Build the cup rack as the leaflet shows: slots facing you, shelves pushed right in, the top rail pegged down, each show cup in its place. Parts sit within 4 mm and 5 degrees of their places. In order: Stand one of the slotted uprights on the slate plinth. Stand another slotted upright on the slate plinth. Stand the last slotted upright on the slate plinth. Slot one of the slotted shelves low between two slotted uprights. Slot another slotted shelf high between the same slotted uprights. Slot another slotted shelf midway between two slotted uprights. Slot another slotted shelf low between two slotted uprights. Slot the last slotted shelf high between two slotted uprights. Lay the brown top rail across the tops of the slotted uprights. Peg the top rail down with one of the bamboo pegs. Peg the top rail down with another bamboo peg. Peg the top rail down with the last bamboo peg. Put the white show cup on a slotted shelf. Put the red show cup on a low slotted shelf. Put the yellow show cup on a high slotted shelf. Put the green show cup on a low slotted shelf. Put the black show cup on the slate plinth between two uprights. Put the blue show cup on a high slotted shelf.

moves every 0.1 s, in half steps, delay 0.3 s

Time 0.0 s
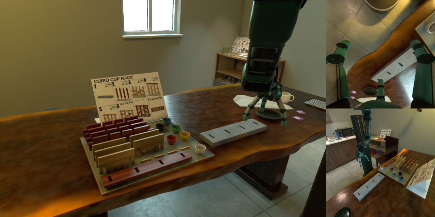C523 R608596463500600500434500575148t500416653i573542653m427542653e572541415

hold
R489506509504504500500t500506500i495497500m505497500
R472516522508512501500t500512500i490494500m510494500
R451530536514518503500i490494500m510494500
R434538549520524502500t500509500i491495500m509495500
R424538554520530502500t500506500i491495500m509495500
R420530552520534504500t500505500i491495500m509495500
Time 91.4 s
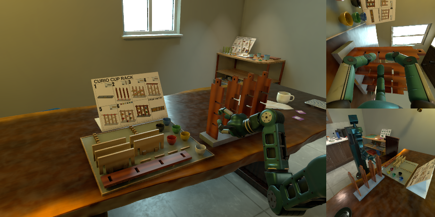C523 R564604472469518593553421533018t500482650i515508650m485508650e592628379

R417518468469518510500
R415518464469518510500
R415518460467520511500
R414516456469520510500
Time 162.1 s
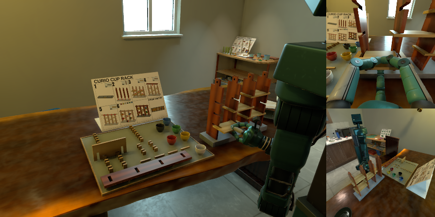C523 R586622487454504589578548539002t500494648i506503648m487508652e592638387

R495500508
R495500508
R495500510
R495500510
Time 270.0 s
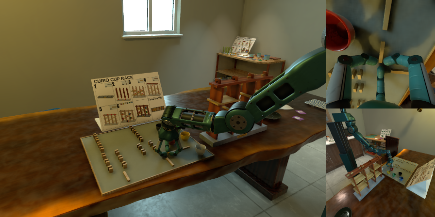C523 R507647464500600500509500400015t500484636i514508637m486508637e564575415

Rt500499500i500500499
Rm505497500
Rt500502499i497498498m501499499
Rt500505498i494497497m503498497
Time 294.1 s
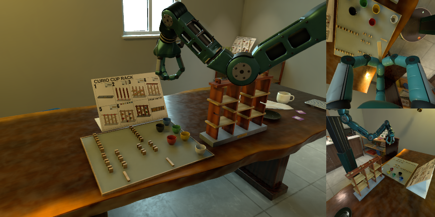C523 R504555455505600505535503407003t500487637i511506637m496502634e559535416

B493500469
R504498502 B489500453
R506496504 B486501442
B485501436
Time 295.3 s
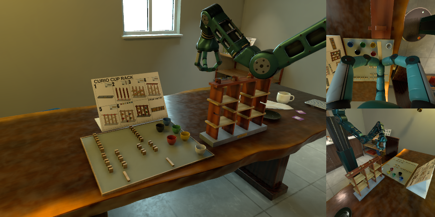C523 R551555491506600503498503400003t500487637i511506637m496502634e587535434

hold
hold
hold
hold
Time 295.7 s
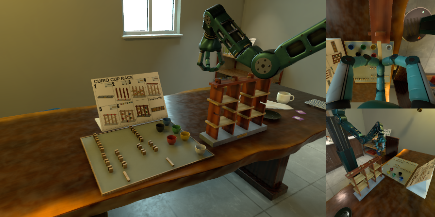C523 R550555492506600503498503400003t500487637i511506637m496502634e587535435

hold
hold
R496510498
R498520496500498500500
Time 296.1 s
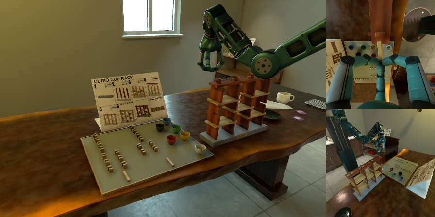C523 R551555492506600503497503400003t500487637i511506637m496502634e587535435

R502526498
R506524500
R504516502
hold
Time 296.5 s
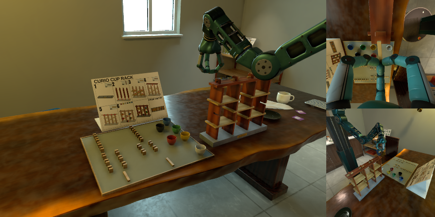C523 R551559491506600503498503400003t500487637i511506637m496502634e588536434

hold
hold
hold
hold
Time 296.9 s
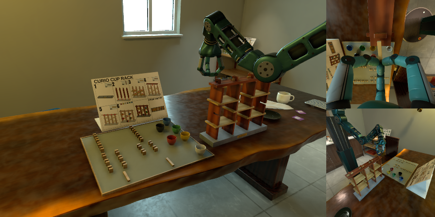C523 R551561492506600503498503400003t500487637i511506637m496502634e589537433

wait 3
R500500500498504506500t500504498m500500499
R500502500495506510500i495497497m499500500
R500506502491508515500t500503498
R500510502489508517500t500503498
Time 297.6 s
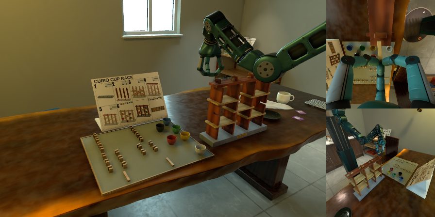C523 R551561491505600503497503400003t500487637i511506637m496502634e589537433

R500522500493506513500i496498497
R500534500i496498497
R500534500m499500500
R500528500500500500500
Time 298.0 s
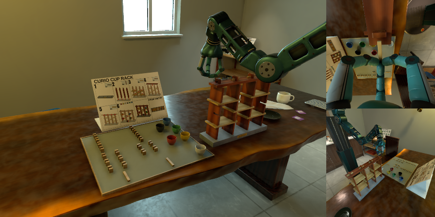C523 R551563491494600497492496400004t500487637i511506637m495503634e592539435

R500516500
R502506502
R506500504m500500501
R508500503
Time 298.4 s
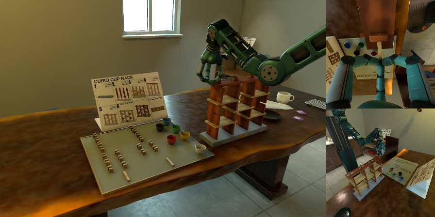C523 R551569491494600496492496400004t500487637i511506637m495503634e594541433

R508500503
R508500503
R506500504
hold
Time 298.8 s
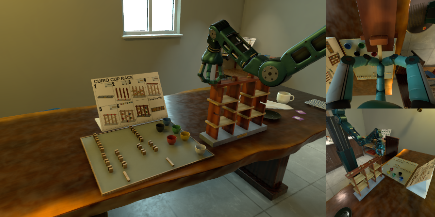C523 R552569492494600497492496400004t500487637i511506637m495503635e595541434

R500500500
hold
hold
hold
hold
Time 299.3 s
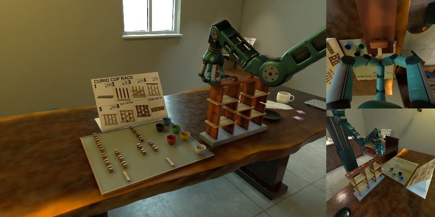C523 R553569493494600497492496400004t500487637i511506637m495503635e595541434

Rt500501499i498499499
Rt500499500i499500500
Ri501501500m499501500
Rt500498500i502501500m498501500
Rt500497500i503502500m496502500
Rt500496500i504502500m492505501
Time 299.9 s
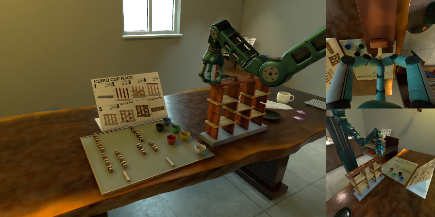C523 R553569493494600497492496400005t500487637i511506637m495503635e595541434

Rt500498499i502501499
hold
hold
hold
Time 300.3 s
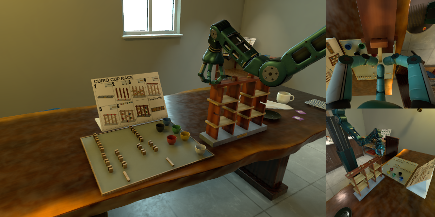C523 R553569493494600497492496400015t500483637i514508637m488507636e595541434

R504500502t500495500i505503500m495503500
R508500505502498496500t500490500i508505500m491505500
R513502507504494494500t500491500
R513502507504494494500
R515502507504494496500
